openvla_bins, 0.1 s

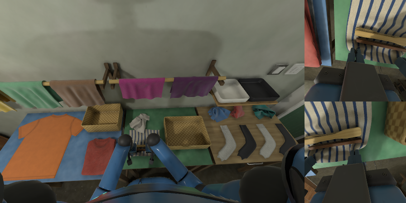R 6 351 807, 0 64 77, 100 -4 3, 2. L -146 355 805, 0 63 78, 100 -4 3, 7. Base. Head -3 52. Camera 1684, 0 -62 -78

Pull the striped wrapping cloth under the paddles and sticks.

127 124 130 119 128 128 4 128 124 129 118 128 128 15 128 128 128 128 128
